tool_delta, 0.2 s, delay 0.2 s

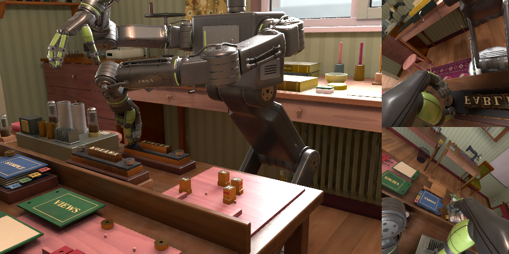R -315 86 1076, 0 100 0, -74 0 -67, 96, tips 15 -12 123, 21 106 124, 4 106 125, -13 107 122, -28 104 102. L -185 319 1110, 1 100 -2, -16 -2 -99, 27, tips 16 -25 125, 24 -68 125, 6 -67 126, -10 -42 56, -22 -41 51. Base. Camera 375, -1 25 97, 100 3 0

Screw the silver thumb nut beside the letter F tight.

R500500500 L501500500501500410499t499499500i500501500m500500500r500501505l500500504 B500500500
